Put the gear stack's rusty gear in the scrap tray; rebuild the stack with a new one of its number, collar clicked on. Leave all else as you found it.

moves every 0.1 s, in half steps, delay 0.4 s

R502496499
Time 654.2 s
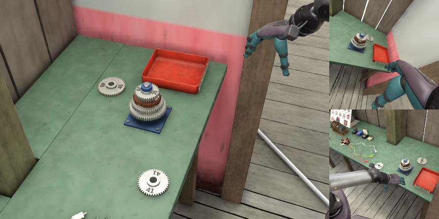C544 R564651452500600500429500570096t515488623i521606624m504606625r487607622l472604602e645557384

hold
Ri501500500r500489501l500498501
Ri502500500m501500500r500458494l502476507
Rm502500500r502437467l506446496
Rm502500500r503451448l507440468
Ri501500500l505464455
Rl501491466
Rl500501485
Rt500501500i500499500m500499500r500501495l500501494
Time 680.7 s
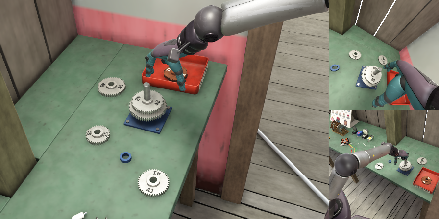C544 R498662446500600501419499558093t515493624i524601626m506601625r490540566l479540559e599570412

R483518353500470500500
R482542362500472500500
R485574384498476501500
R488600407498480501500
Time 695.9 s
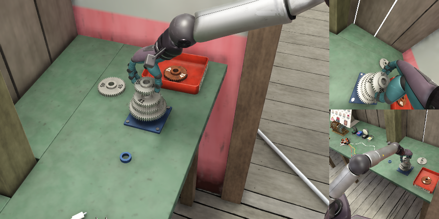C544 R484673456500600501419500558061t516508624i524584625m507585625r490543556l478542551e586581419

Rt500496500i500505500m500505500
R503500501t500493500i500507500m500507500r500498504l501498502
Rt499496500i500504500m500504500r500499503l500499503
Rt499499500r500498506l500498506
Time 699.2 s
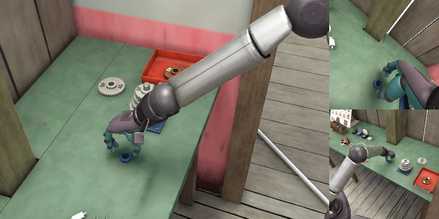C544 R470695416499600500407499536044t515517625i524576625m506576625r490540566l479539559e566586407

Rt500512500i500488500m500488500
Rt500505500i500494500m500495500
Rt501505498i499500499m500500499
R503502501t501510497i499498499m500498498r500500497l500500497
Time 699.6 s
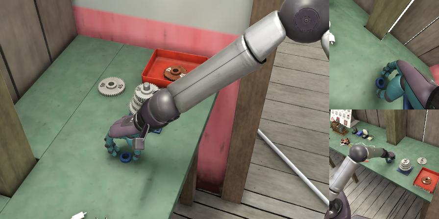C544 R470700416499600500407499536041t515518625i524575625m506575625r490540566l479539559e563588405

Rt502514496i499495498m500495497
Rr500500497
Rt501513497i499493498m499493498r500500497l501501498
Rl501501498
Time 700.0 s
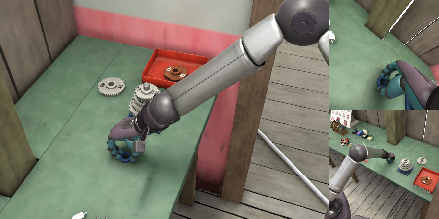C544 R470702416499600500407499536026t515526625i524567626m506567626r490540566l479539559e562588405

Rr500500497l501501498
R503496501m500494498l500500498
R503480501r500501497l500500498
R503456501
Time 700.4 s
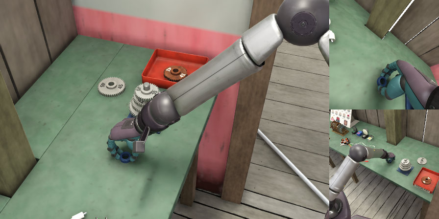C544 R470702416499600500407499536024t515527624i524566625m506566625r490540562l479540556e562588405

R503416503l500501498
R505380507r499501498
R509358516500502500500e569460529
R512350528500504500500e571462528
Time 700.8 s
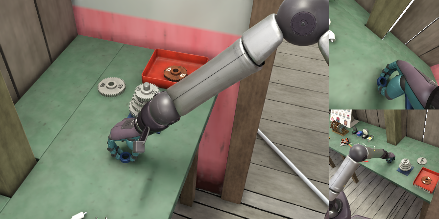C544 R470702416500600500407499536024t515527624i524566625m506566625r490541559l479540553e563588405

R520354546500508500500e570466526
R527366569500512500500
R538392594500518500500
R546424617500522500500
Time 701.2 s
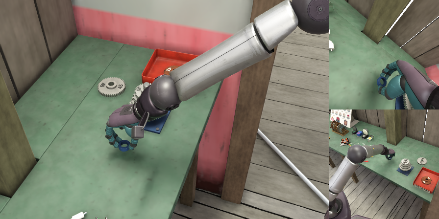C544 R471687417499600501407499536024t515527624i524566625m506566625r490542556l478541551e570582408

R551454633498524501500
R553478638500526500500
R548500627500524500500
R542514608500520500500e512524534
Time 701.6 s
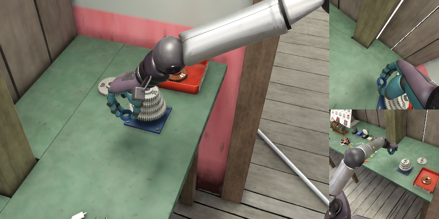C544 R474667426499600501409499542024t515527624i524566625m506566625r490542556l478541551e581577411

R530524574500514500500e504524531
R520528546
R511522521
hold
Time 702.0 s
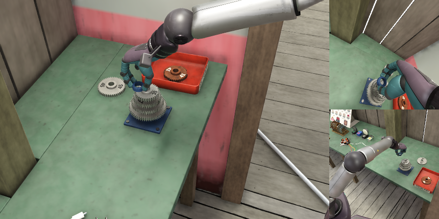C544 R481662446499600501415499553024t515527624i524566625m506566625r490542556l478541551e587577415

hold
R503498501
hold
hold
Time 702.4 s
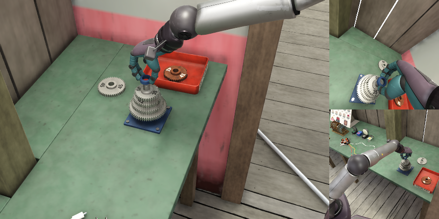C544 R484666456499600500419499558024t515527624i524566625m506566625r490542556l478541551e588579419

R502498499
R500502500
R500506500t500513496r500501500
R500510500
R502512499
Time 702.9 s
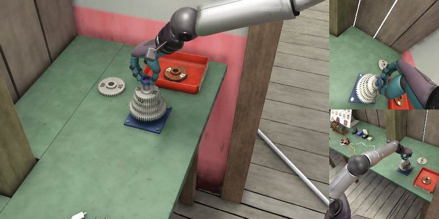C544 R485667456499600501419499558024t515527624i524566625m506566625r490542556l478541551e588580419

R504516498
R504520498
R502522499t501510498i499495499m500496499
R502516499t500503500i500498500m500499500
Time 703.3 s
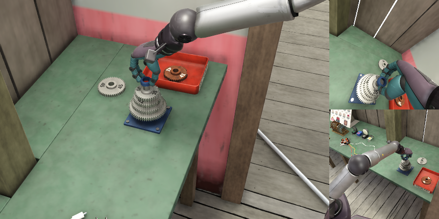C544 R484669456499600501419499558024t514528624i524566625m506566625r490542556l478541551e588580419

R502510499t500499500i500501500m500501500
Rt500498500i500503500m500503500
hold
hold
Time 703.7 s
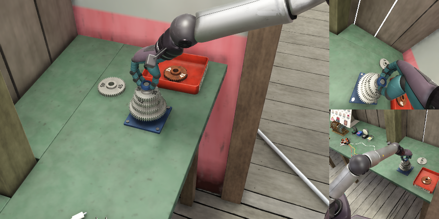C544 R484672456499600501419499558024t514527624i524566625m506566625r490543556l478541551e587581420

Rr500500501l500500501
Rt501499500m500501500r500499502
Rl500499502
R503494501i500501500r500500502l500500503
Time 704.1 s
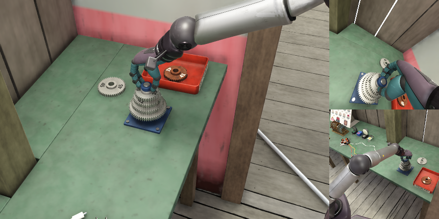C544 R484673456499600501419499558029t514525624i524569625m506569625r490543556l478541551e586581420

R504482500t500499500r500497504l501498504
R506470498r500499506l500499503
R506470498
Rt500504500i500496500m500495500r500501504l501499503
hold
R502496499t500504500i500496500m500495500
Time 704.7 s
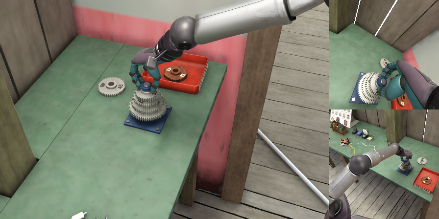C544 R485673456499600501419499558031t515524624i524570625m506570625r490540561l478540556e586581420

R502500499t500504500i500496500m500497500
R502502499t500501500i500499500m500499500
R502510499t501511497i499495499m500494498r500500498l500501499
R502518499t500504499i500498499m500498499r500499500l500501500
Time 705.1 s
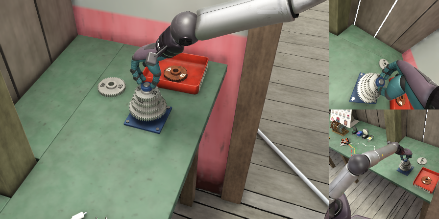C544 R485670456499600501419499558024t515527624i524567625m506566625r490540566l479539559e587580419

R504526498t501511497i499494498m500494498r500500498l500501499
R504530498t501513496i499494498m500494498r500500497l500500497
Rt501515495i499493498m500493498
R504530500t502514496m500495499r500500497l501501498
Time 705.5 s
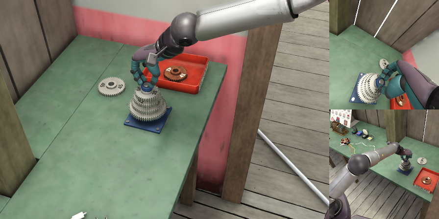C544 R485670456499600501419499558013t515534623i523562625m506562624r490540565l479539559e587580419

Rt502512496i499494498m500496499r500500497l501501498
Rt502511497i499494499l501501498
Rt501510497i500495499m500497500r500500497l500500498
Rt501509498l500500498
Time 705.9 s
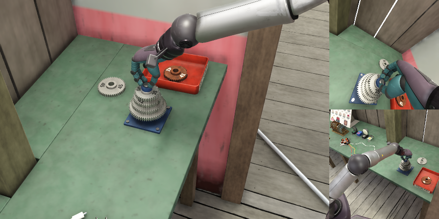C544 R485671456498600501419498558012t515534623i523562624m506560623r490540562l479540556e586580419

R504526500t501508498i500496499m500498500r500501497l500500498
R504512498t501507498i499497499l500501498
R504498498t501506498m500499500
R504492498t501506499r499501499
R506488498t501505499i500498500
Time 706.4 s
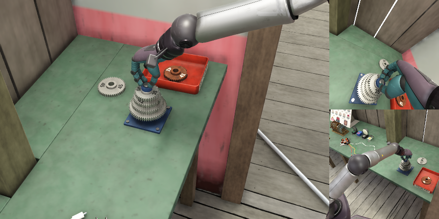C544 R485671456498600501419498558012t515534623i523561625m506559623r490540558l479541553e586581419

Rt501501500i500501500m500503501r500500501l500499501
R504492498t500493501i500506501m500508502r500499506l500499503
R504496500t500487502i500510501m500512502l501498507
R503502501t500488501
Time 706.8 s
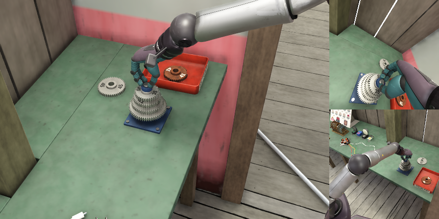C544 R484671456499600501419499558012t515534623i523562625m506559623r490541556l478542551e586581419

R501508502r500500502
R498512501t500497500r500500502l500500502
R498512501r500500502
R501510502t500506500i500493499m500494499r500500503
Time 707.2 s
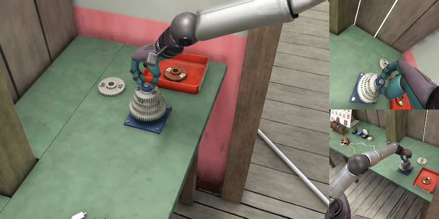C544 R485670456499600501419499558029t515526624i523570626m506569625r490541562l479540556e587580419

R503506501t500506500
Ri500494500m500495500
R502500499t499500500i500499500
Rt500506498i500498499m500498499r500500499
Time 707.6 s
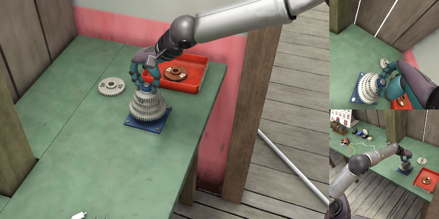C544 R484672456499600501419499558036t515521624i523572626m506572626r490541564l479539559e586581419

R502496499t501513497i499495498m500495498r500500497l500500497
R503492501t502517495i499493498m500493497l501500497
R503490501r500500497
Ri499492498m500493497r500500497l501501498
Rl500500498
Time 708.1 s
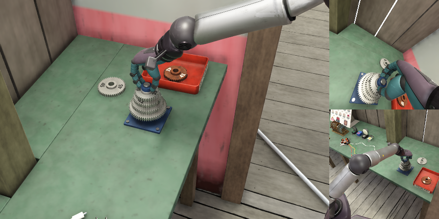C544 R484673456499600501419499558025t515526624i524566625m506566625r490540566l479539559e586581419

Rr500500497l500500498
Rt501516496l500500498
Rr500501497l500501498
Rt501512497i499494498m500495498r500500498
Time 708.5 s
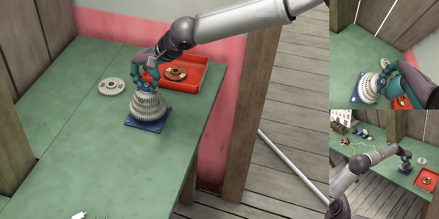C544 R484673456499600500419499558024t515527624i524566625m506566625r490540562l479540555e586581419

Rt500504499i500498499m500498499r500500501l500500501
R502494499t500499500i500501500m500501500
Rt500497500i500503500m500503500
R502492499t500496500i500505500m500505500
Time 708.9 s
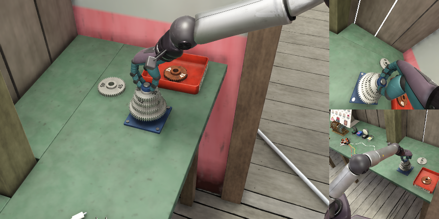C544 R484673456499600500419499558024t515527624i524565625m506566625r490541558l479540553e586581419

R502476499t500486500i500514500m500514500r500500502l500500502e505504507
R506454499t500488500
R517420499500502500500t500492500i500509500r500500502
R534396494r500500502l500500502
R561398489500504500500r500500502
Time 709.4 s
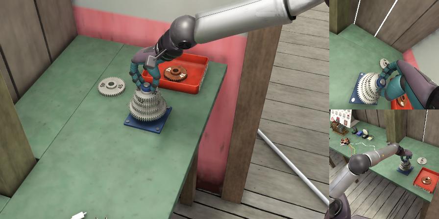C544 R484672456499600501419499558031t515523624i524569625m506569625r490540560l478540554e586581419

R583412486500506500500r500500502l500500502
R585436485500508500500r500500502
R575454487r500500502
R551472491l501500501
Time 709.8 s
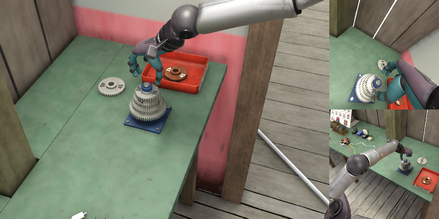C544 R486663456499600501419499559055t515512624i524581625m506581625r490540562l478540556e590578418

Rl501499501
hold
hold
hold
